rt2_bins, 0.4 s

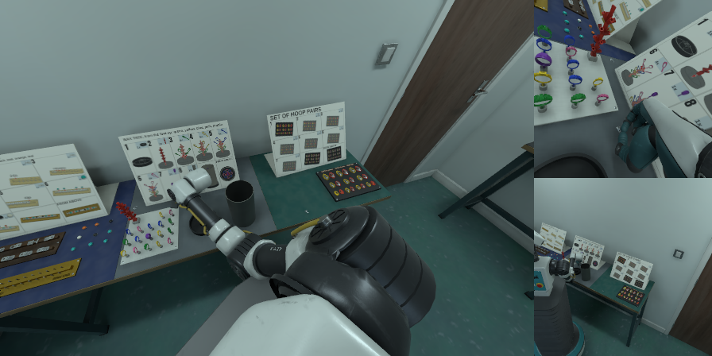R 591 -172 12, 0 0 -100, 97 25 0, 0, tips 18 38 105, 19 52 107, 7 44 65, -10 41 59, -21 41 53. Base. Head -48 47. Camera 49 -62 664, 45 -51 -74, -75 -66 1

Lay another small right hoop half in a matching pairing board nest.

0 127 127 138 127 127 133 255 128 128 128 128 128 128 128 128 128 128 128 128 128 128 128 128 128 128 128 128
